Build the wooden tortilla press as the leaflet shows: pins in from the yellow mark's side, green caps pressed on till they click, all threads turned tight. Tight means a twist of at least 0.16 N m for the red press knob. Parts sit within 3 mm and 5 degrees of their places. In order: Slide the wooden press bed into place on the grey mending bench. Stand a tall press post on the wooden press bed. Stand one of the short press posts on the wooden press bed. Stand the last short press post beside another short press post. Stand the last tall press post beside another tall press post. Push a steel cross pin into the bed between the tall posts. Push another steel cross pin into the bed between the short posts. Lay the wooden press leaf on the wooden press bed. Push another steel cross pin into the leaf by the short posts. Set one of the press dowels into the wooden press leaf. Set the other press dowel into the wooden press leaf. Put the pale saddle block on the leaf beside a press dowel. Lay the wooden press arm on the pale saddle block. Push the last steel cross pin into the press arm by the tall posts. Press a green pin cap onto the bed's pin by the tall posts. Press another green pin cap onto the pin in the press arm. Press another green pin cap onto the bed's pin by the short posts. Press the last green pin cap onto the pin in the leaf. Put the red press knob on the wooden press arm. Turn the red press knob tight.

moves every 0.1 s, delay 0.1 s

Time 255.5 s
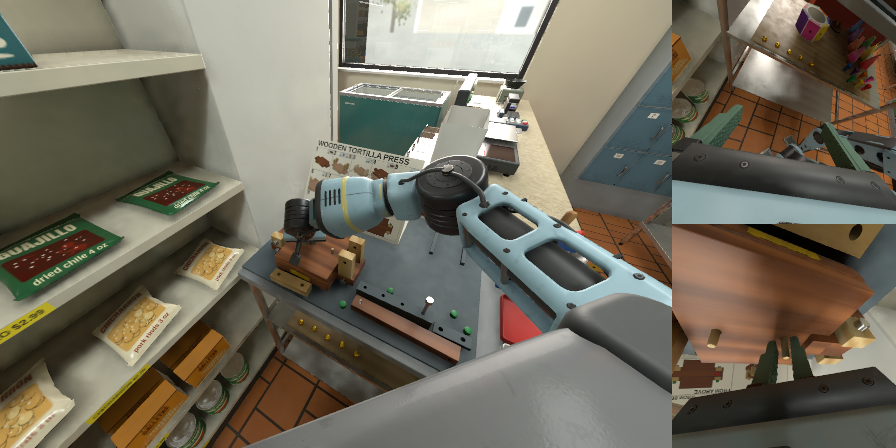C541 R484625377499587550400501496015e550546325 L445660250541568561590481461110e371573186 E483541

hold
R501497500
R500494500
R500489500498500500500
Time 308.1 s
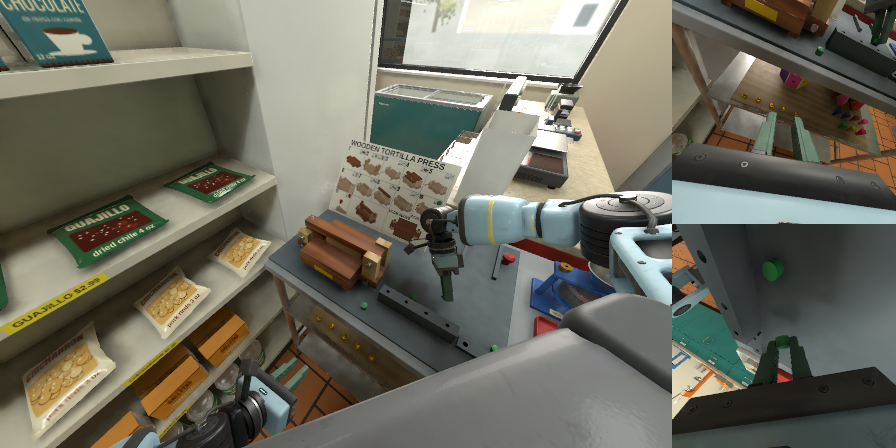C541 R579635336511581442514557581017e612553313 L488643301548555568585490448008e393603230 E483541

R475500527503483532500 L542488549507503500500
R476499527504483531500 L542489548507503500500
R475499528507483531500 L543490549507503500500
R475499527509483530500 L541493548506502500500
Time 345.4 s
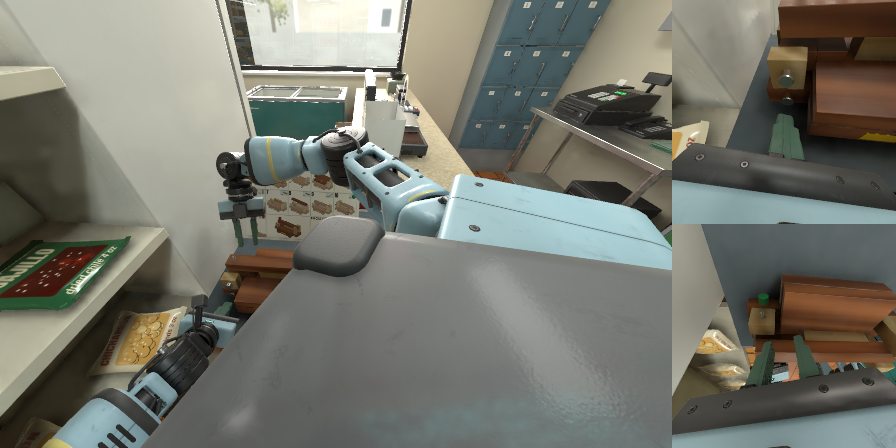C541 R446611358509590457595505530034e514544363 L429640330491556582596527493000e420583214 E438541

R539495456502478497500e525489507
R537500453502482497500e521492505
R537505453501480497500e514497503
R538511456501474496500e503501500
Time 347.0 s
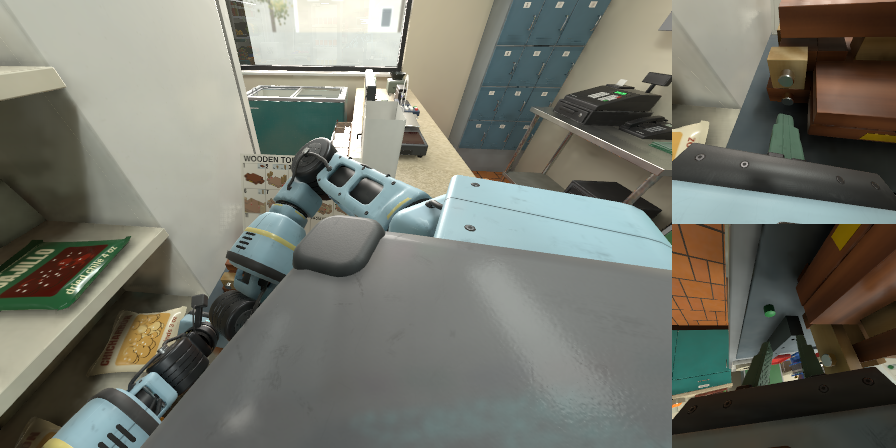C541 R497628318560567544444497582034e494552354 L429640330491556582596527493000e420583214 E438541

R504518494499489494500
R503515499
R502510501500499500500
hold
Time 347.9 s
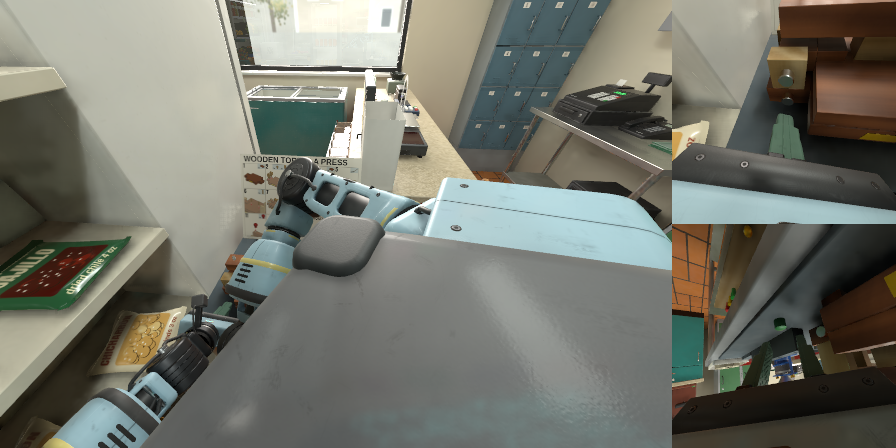C541 R499635316558564550435500576034e491558350 L429640330491556582596527493000e420583214 E438541

R506513503
R507516504
R506514504
R504510504
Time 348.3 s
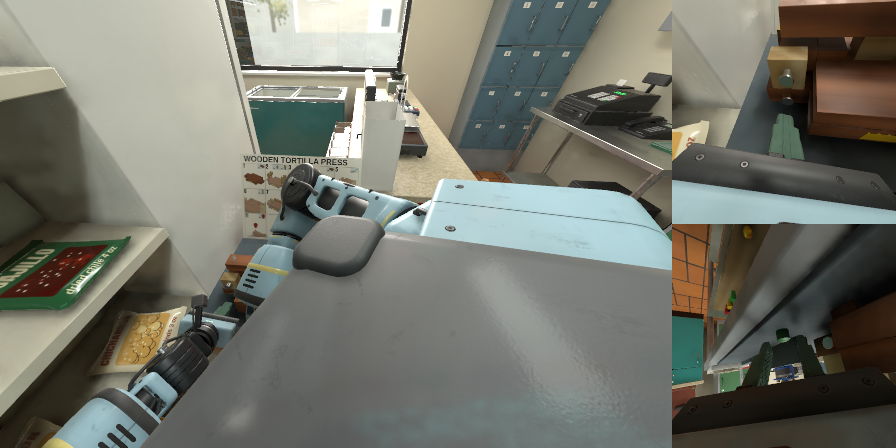C541 R502641318559564550435500576034e492561350 L429641330491556582596526493000e420583214 E438541

hold
R500502500
hold
R500500500500500500466
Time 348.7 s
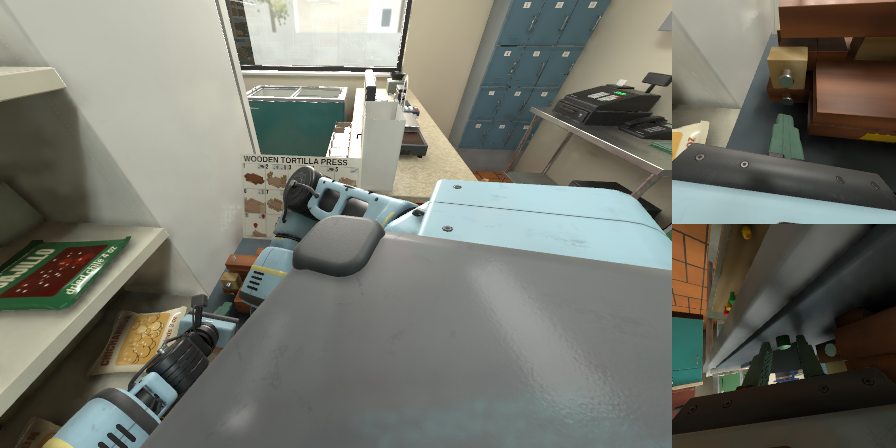C541 R502642318559564550435500576034e493562350 L429641330491556582596527493000e420583214 E438541

hold
hold
hold
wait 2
R500495500
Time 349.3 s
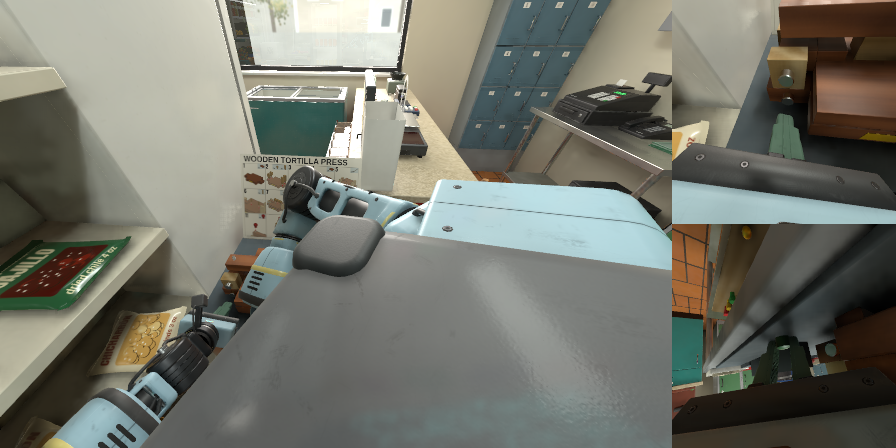C541 R502642319559564550435500576016e493562350 L429641330491556582596527493000e420583214 E438541

R499489500499500500500
R495478501495499501500
R491469504490498502500
R482463509482496504500 L500500499
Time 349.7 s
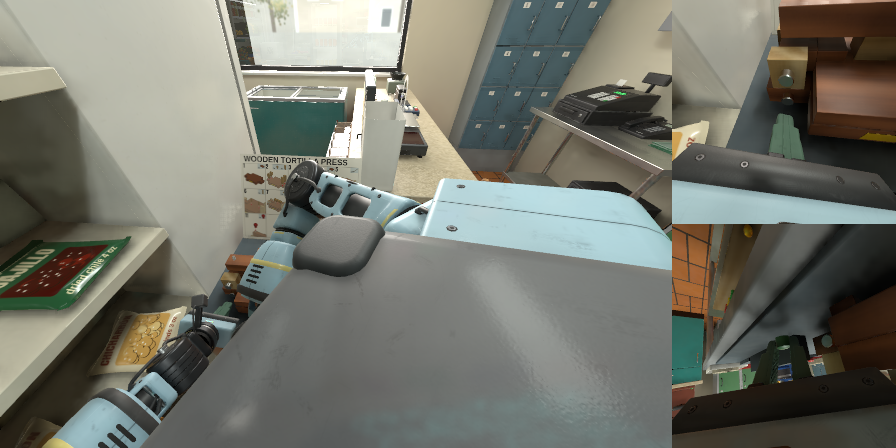C541 R501635319557568547434504575016e497555355 L429641330491556582596526493000e420583214 E438541

R473462513475495506500 L500498498501500502500
R464467518472493508500e544466521 L498488495507503510500
R458475522471491510500e541476515 L497477494513505517500
R453479524471490513500 L497478500513505517500
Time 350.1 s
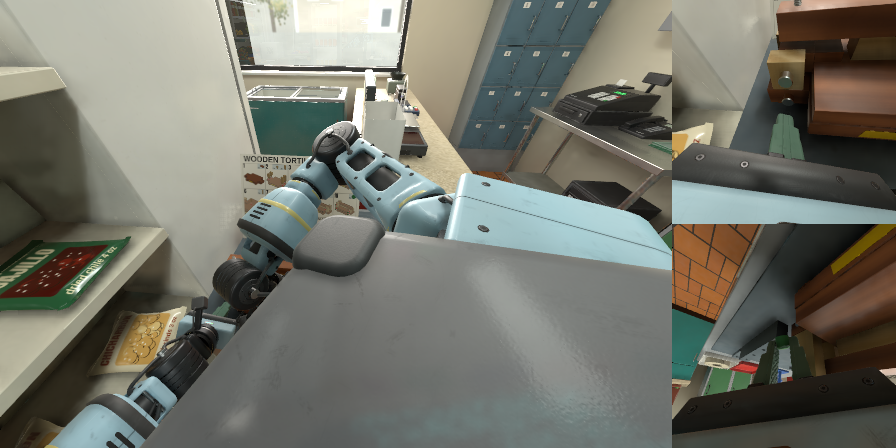C541 R487620325546586522426523564016e515540363 L428637328488549586593537492000e419588208 E438541

R452482525472489515500 L499484508509503512500
R452484527473489515500 L501492507504501506500
R452484530475489516500
R455487533479490516500 L499499500501500501500
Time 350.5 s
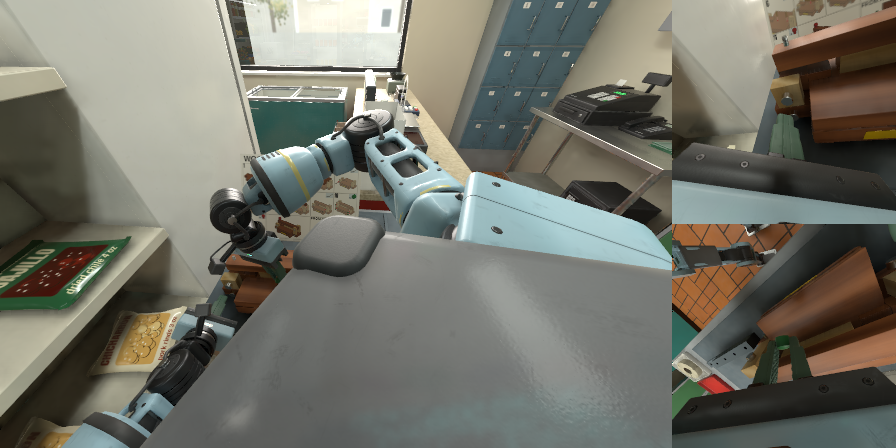C541 R466612337525596488413528540016e524540366 L428631330485538591586551493000e421591207 E438541

R458492538482491515500
R463502540484492515500e488509498 L500501500
R466509541485492516500
R472515535486493516500
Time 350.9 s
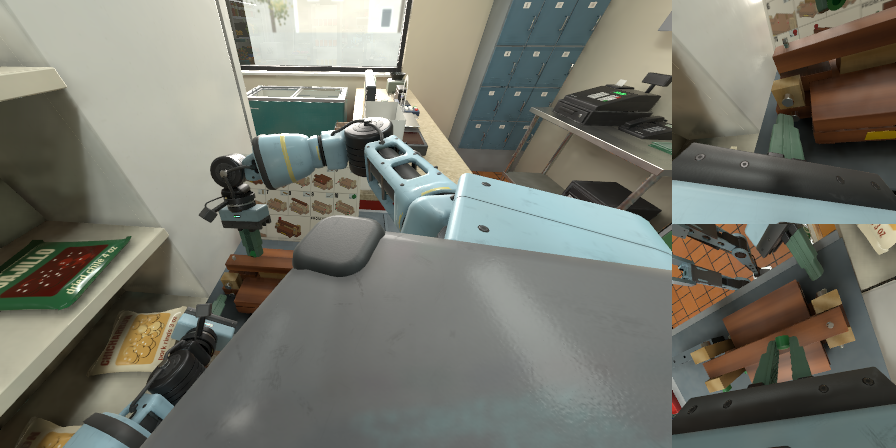C541 R449610354506593463404515522016e520545365 L428631330485537592585552493000e422591207 E438541

R476520526487493516500
R479523521488493516500
R483525516490494514500
R487527510492496511500
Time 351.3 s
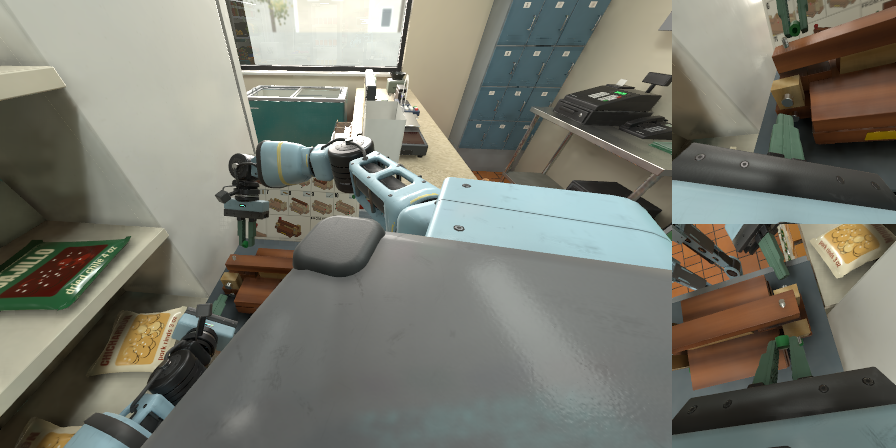C541 R438618366489583445401494511016e510555361 L428631330485537592585552493000e422591207 E438541

R490527507493497510500
R493524504495498507500
R497518500
R500510498
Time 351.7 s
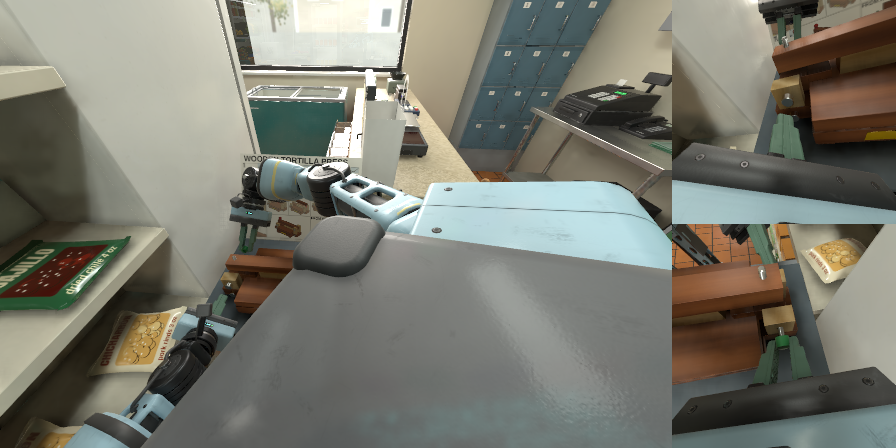C541 R434628368481576437402483509016e501564354 L428631330485537592585552493000e422591207 E438541

hold
R501501500500500500500
hold
hold
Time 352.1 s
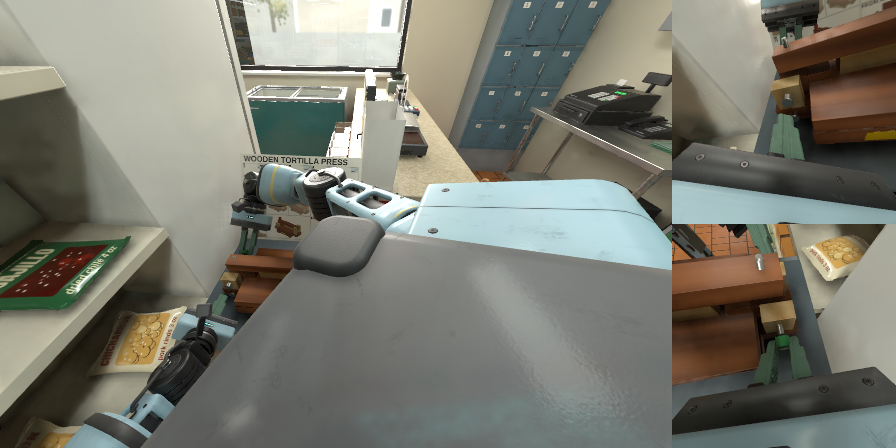C541 R434630368481576438402483508016e501565354 L428631330485537592585552493000e421591207 E438541

hold
hold
L500500502
L500500504
R499501499 L501499506500500499500
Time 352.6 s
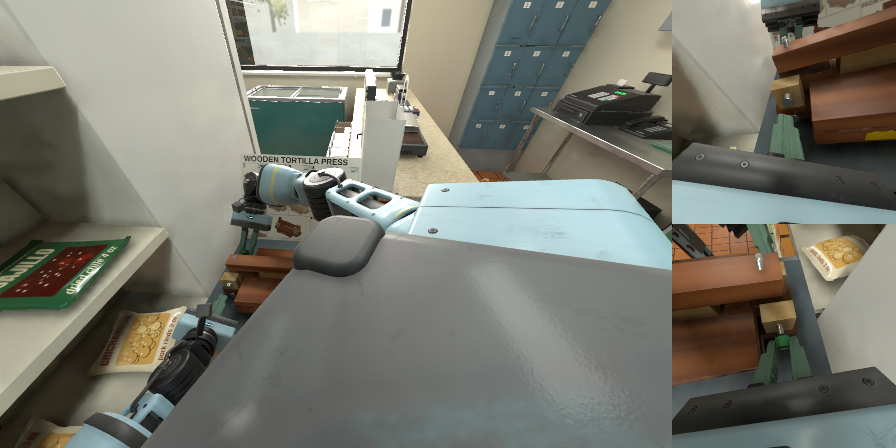C541 R434630368481576438402483508016e501565354 L428631331485537592585552493000e422591208 E438541

L501499508
R500501497 L500500508
R500500495 L501500506
R500500494 L500500504
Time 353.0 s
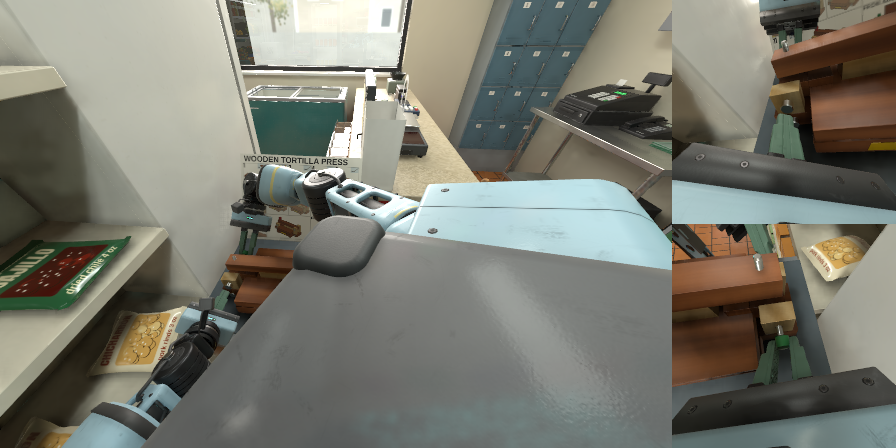C541 R434630367481576438402483508016e502565355 L429631334485537592586551493000e423590211 E438541

R499500494 L500500503
R500500496 L500500502
R500500497 L501500502
hold
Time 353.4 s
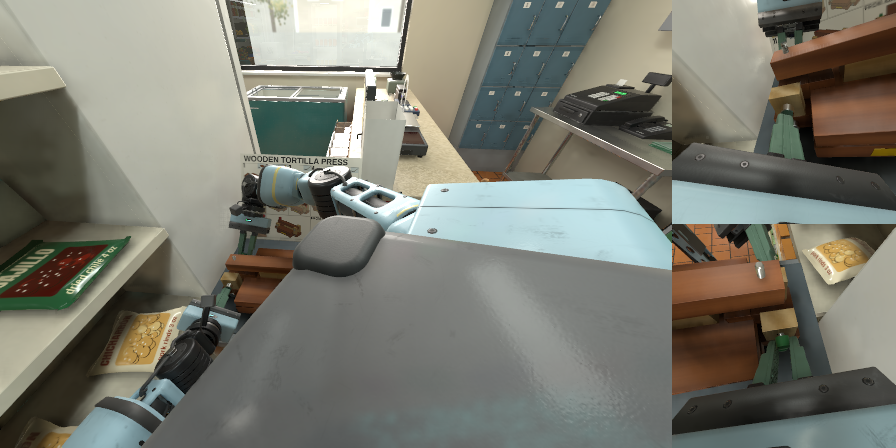C541 R434630365481576438402483508016e504564356 L429631335485537592586551493000e424590212 E438541

L500500500
hold
hold
R499500498 L500500502
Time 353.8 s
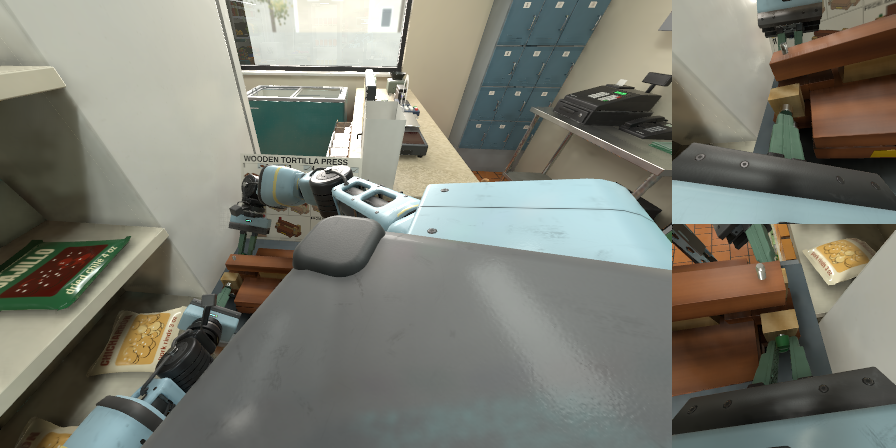C541 R434630364481576438402483508016e504564356 L429631335485537592586551493000e424590212 E438541

R499500495 L500500505
R499500492 L501499509500501500500
R498500488 L503498512
R497500486 L505497513
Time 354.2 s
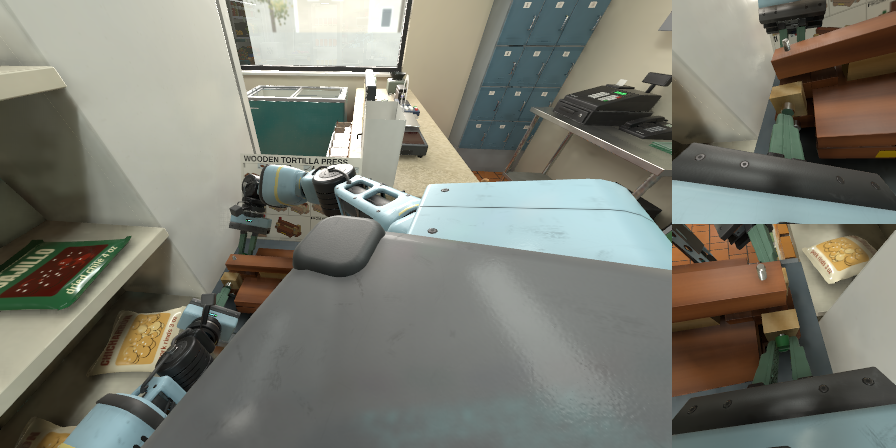C541 R435630365481577439402483509016e507564358 L428632336485538591586551493000e424589213 E438541

L506497513
R497502490 L505496510
R497502493 L505496506
R497502496 L504497504
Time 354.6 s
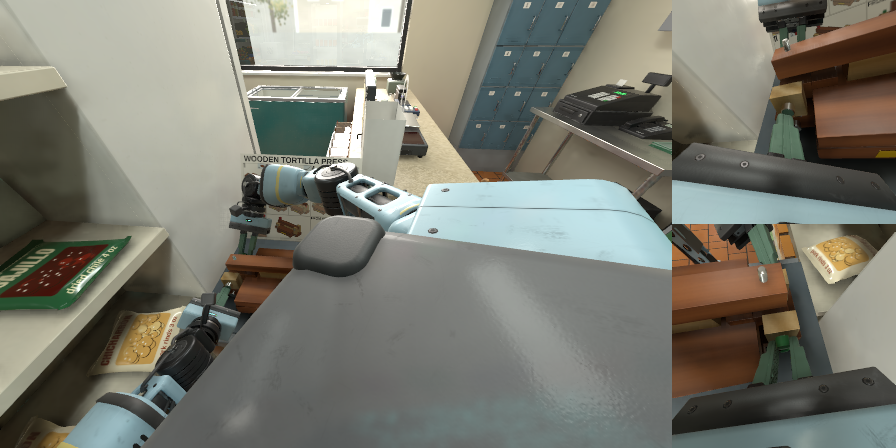C541 R434630364481577439402483509016e507564358 L428631336485538591586551493000e424589213 E438541

R498501498 L503499502
L502499502
hold
hold
R499500500 L501500499e502503498
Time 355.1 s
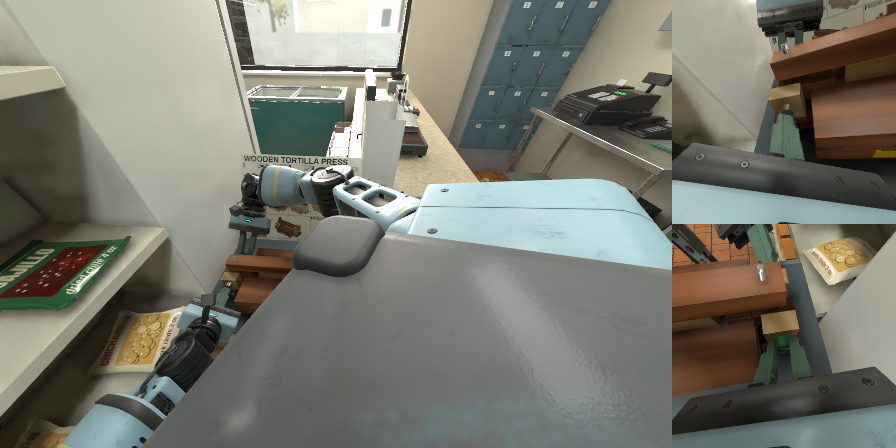C541 R434630364481576438402483508016e505564357 L429631335485538592586551493000e424589212 E438541

R499500501 L501500496e500504494
R500500503 L499500491e497503491
L499500489
R500500504 L499500490
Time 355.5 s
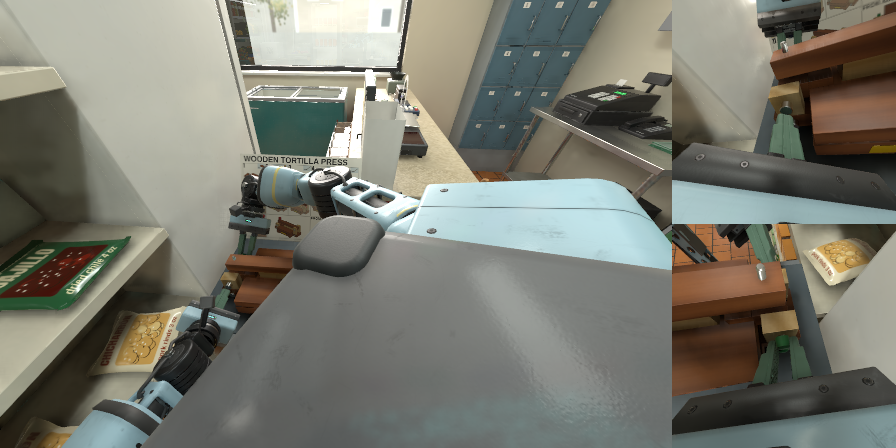C541 R434631364482576437402483508016e503565356 L428631333486537592586551493000e422591209 E438541

L500501493
L500500497
hold
hold
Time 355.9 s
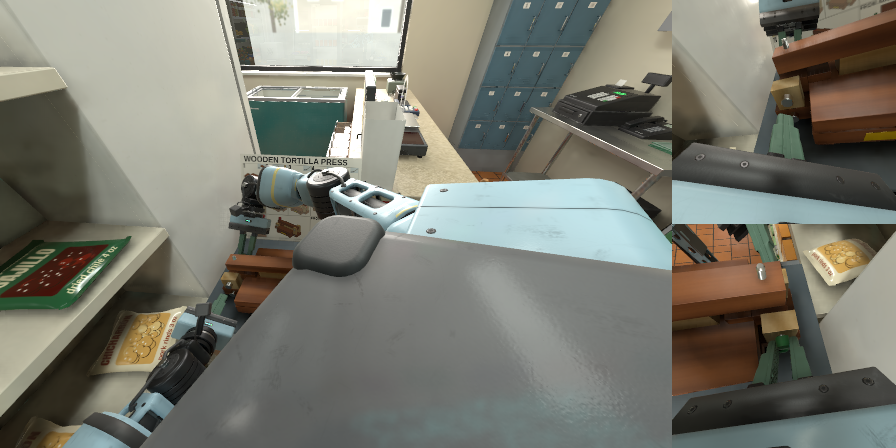C541 R434631365482575437402483508016e503565356 L428631330486537592586551493000e421591207 E438541

hold
hold
R500499501
R500499500501500500510
R500500499500500500508
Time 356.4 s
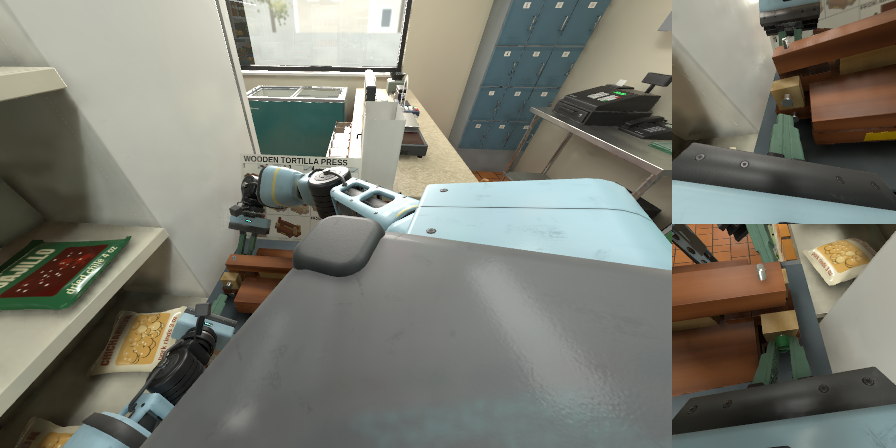C541 R434631364482576438402483508025e504564356 L428631330486537592586551492000e421591207 E438541

hold
hold
hold
hold
R501493504 L500501499
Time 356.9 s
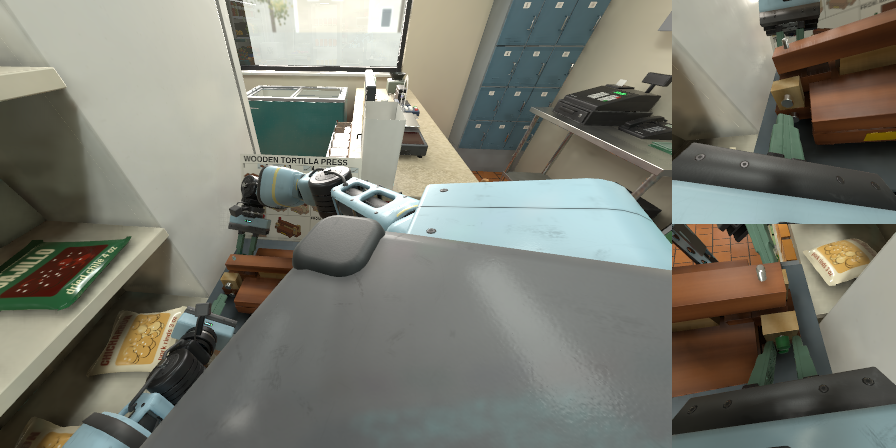C541 R434631364482576437402483508024e504565356 L428631330486537592586551493000e421591207 E438541

R503485507 L500499497
R508476506499503497500 L503492492
R516470501497506493500 L509484486
R526467496496510488500 L520480477
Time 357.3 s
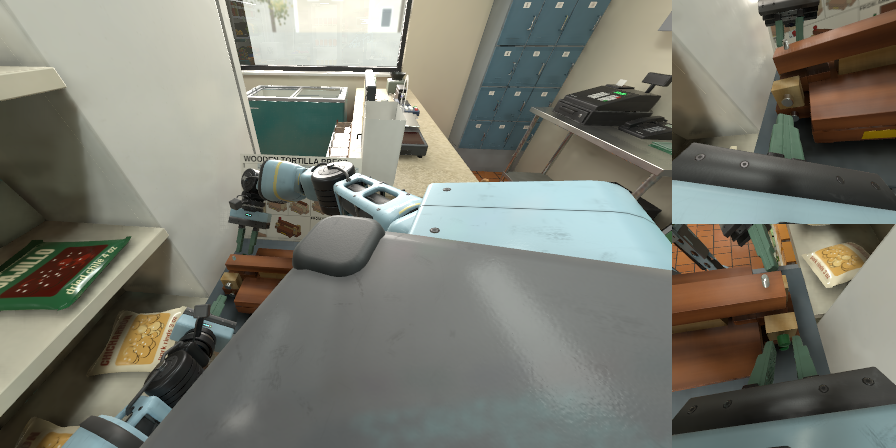C541 R437623366482576437402486511024e510559360 L430629328486537592586551493000e419590204 E438541

R534472493495514484500e542478517 L529481469
R542490501495516483500 L537488463
R547509511497517482526 L542498459
R552516515499516482500 L543509460
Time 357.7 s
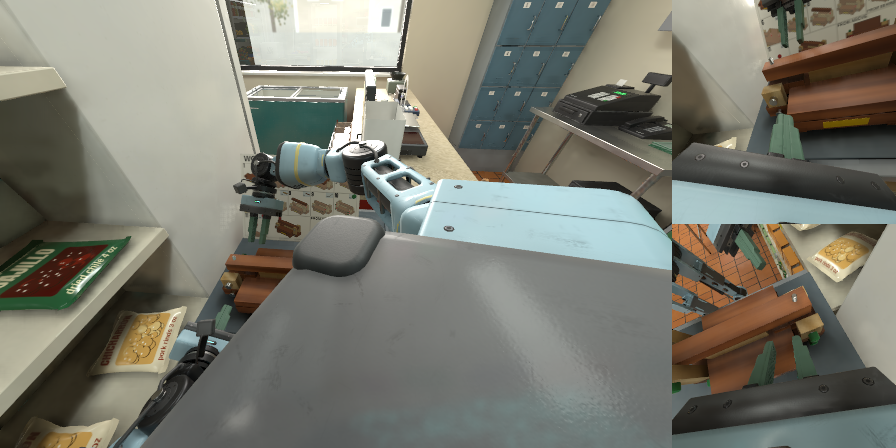C541 R453615366486575436406510533025e528553366 L443622314486538592586551492000e417594194 E438541

R557512513501515483500 L540517462e519529474
R561506509502514484500 L534530468e524531475
R563500504503513485500 L526538475e524527478
R564497504505513484500 L516534484e519519485
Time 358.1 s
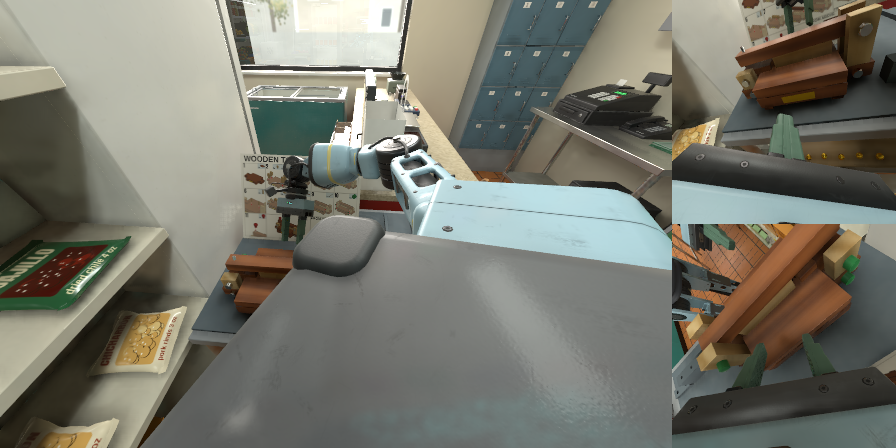C541 R478619371491579440422531553050e549550367 L460632298486538592586551492000e426606183 E438541

R563495507506514482500 L509524492e513511491
R564495511508517479500 L504513497e506505496
R564495514511518478500
R564496515512516479500
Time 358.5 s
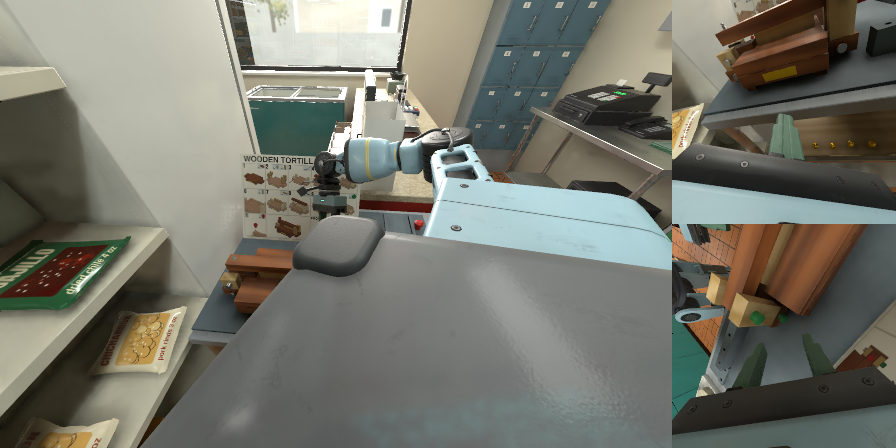C541 R507617374501587450448543574050e570545361 L463641295486538592586551492000e430609180 E438541

R564497516512514480500
R564501519511512483500
R562503523510509487500
R560505529511508486500
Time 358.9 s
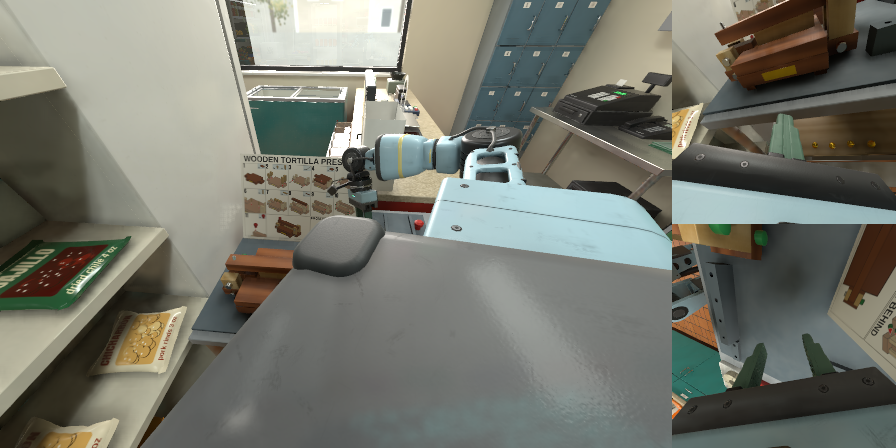C541 R535617382517592464476539589050e584543354 L463641295486538592586551492000e430609181 E438541

R559507535514509484500e511499493
R556511537517510483500e507500495
R556513539519510482500e503501498
R554514540518508483500
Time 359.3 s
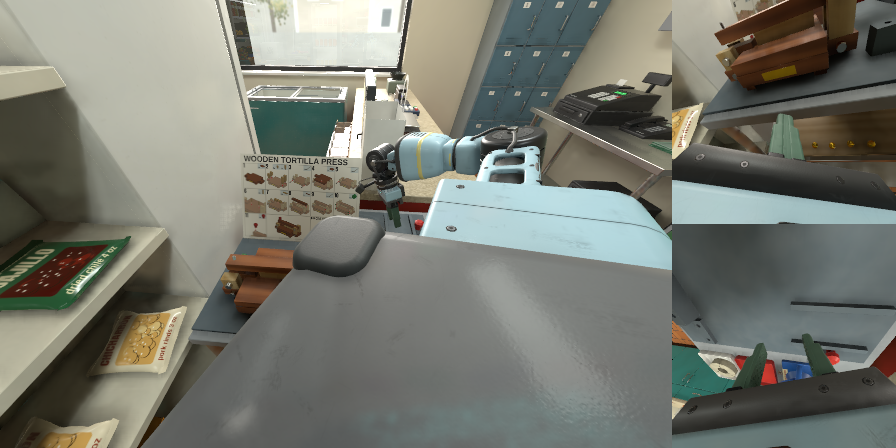C541 R561620397535592481498521598050e588542352 L464641295486538592586551492000e430609180 E438541

R548514541515506487500
R538518534510504492500
R527520524506501496500
R515518513503500498500
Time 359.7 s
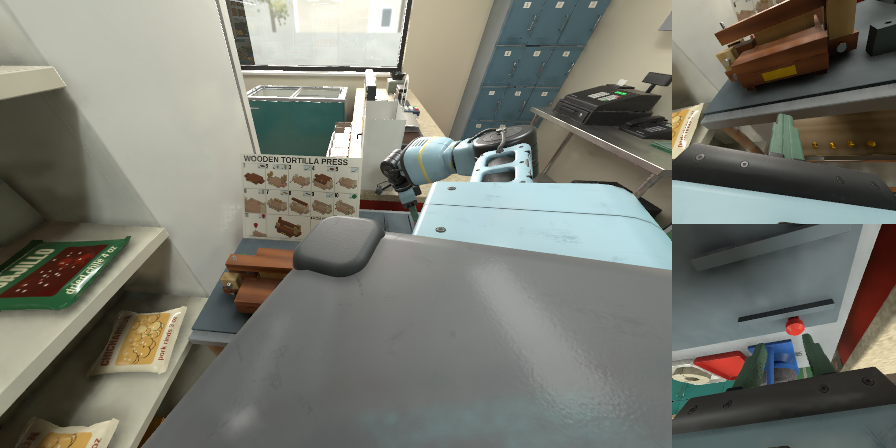C541 R579626411549587494508503600050e585543354 L464641295486538592586551492000e430609180 E438541

R505513505
R500507501
R499503500
hold
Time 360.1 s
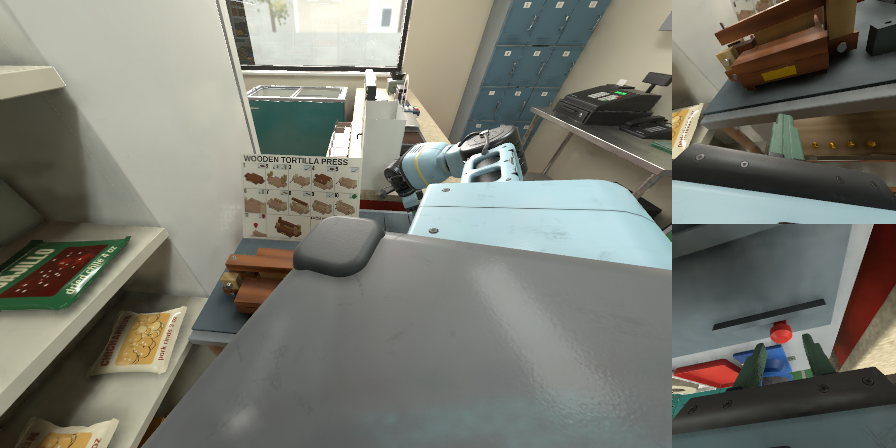C541 R583632415550586496508500600050e582544356 L464641295486538592586551492000e430609180 E438541

hold
hold
R501504499
R502509498
R504514498
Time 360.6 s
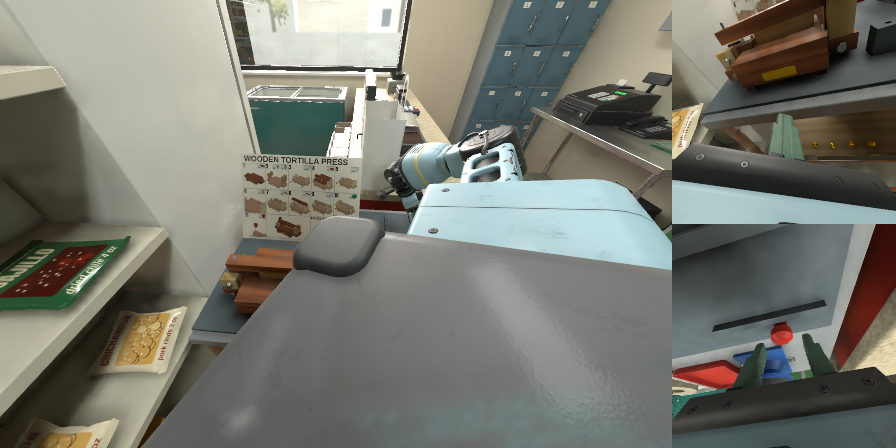C541 R583633414550586496508500600050e581544356 L464641295486538592586551492000e430609181 E438541

R504517498
R504515499
R503511500
R502506499
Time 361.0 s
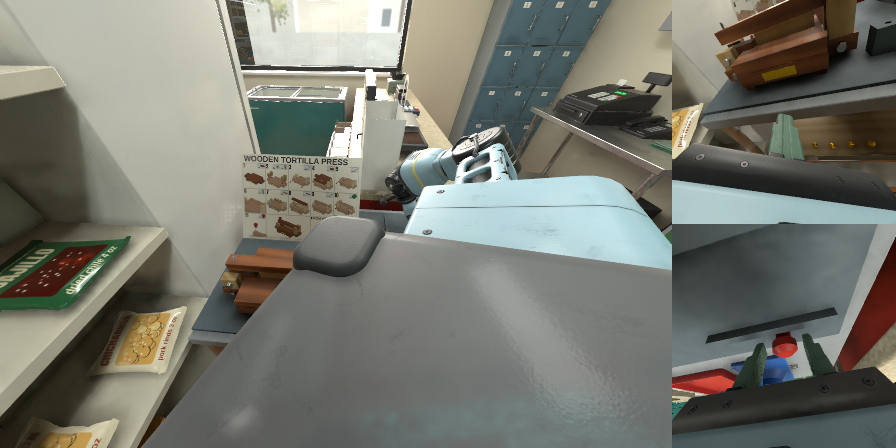C541 R585639414550586496508500600050e579546357 L464641295486538592586551492000e430609180 E438541

hold
hold
R500500501500500500460
R499500501500500500460
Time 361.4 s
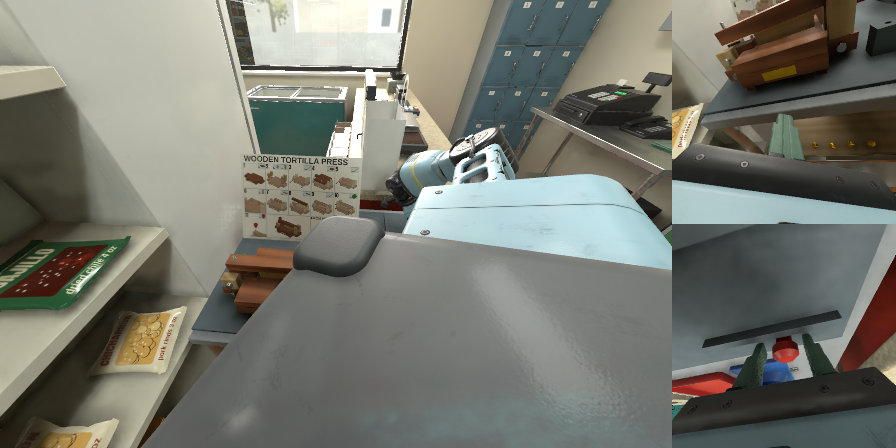C541 R586640413550586496508500600050e578546358 L464641295486538592586551492000e430609181 E438541

R499500500500500500460
R500500500500500500467
hold
hold
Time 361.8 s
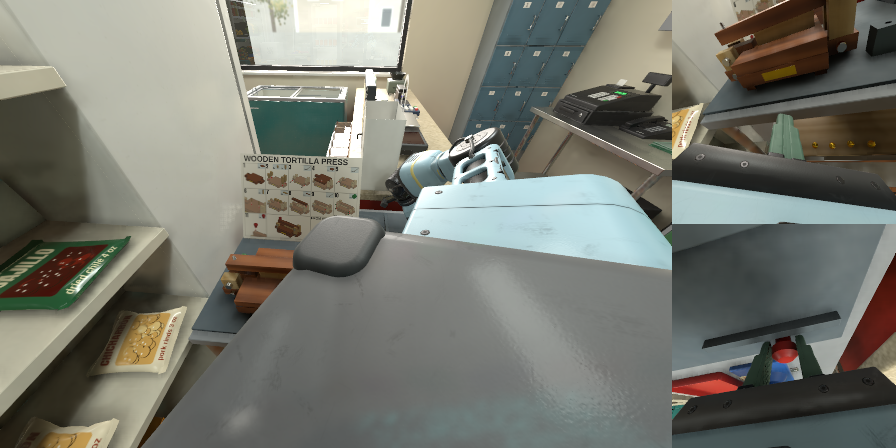C541 R585640414550586496508500600032e578546358 L464641295486538592586551492000e430609181 E438541

hold
R500496500
R499491499
R496479498499498501500
R492467495499495502500
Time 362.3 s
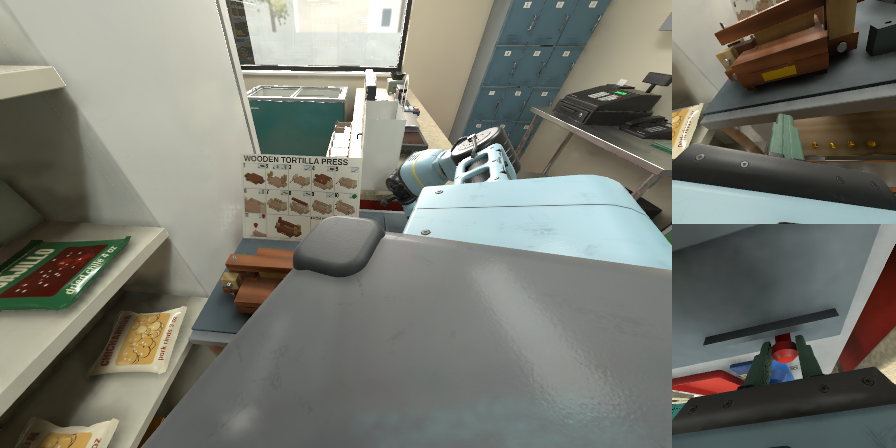C541 R585638413550586496507500600032e581544356 L464641295486538592586551492000e430609180 E438541

R485455491499492503500e529491482
R480448488498489504500
R476446487497488504500
R474447485497486504500
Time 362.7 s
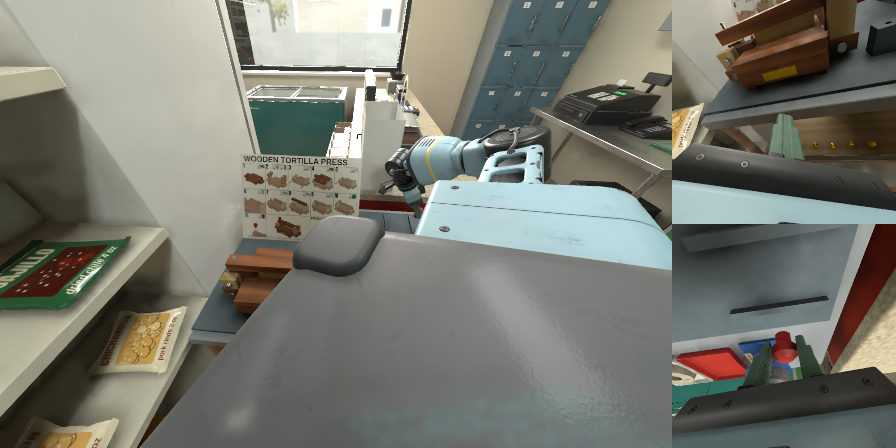C541 R577617409545589501494502600032e593540348 L463641295486538592586551492000e430609181 E438541

R468454482497482506500e516495485
R462462478497478507500e513500488
R455473474497473508500e509501491
R449481472497469509500e506500494
